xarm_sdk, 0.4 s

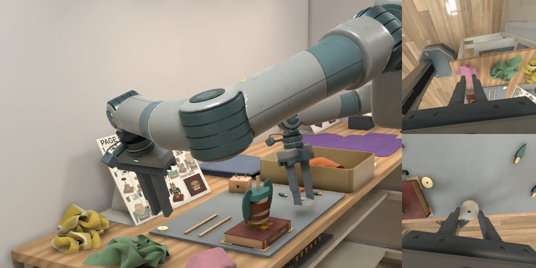R 475 -313 62, -23 5 -97, -21 -98 0, 55. L 499 392 231, 1 -39 -92, 100 3 0, 20. Base. Camera -331 1461 680, 55 -81 -20, -83 -55 -3
right.set_servo_cartesian([475.2, -313.2, 62.0, 179.9, 13.6, -12.1])
right.set_gripper_position(363)
left.set_servo_cartesian([499.3, 392.2, 230.6, -179.7, 23.1, 91.7])
left.set_gripper_position(132)
base.move(0.0, 0.0, 0.0)

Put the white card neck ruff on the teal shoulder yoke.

right.set_servo_cartesian([483.6, -248.8, 136.5, 179.4, 11.6, -32.0])
right.set_gripper_position(296)
left.set_servo_cartesian([499.4, 392.2, 230.4, -179.7, 23.1, 91.7])
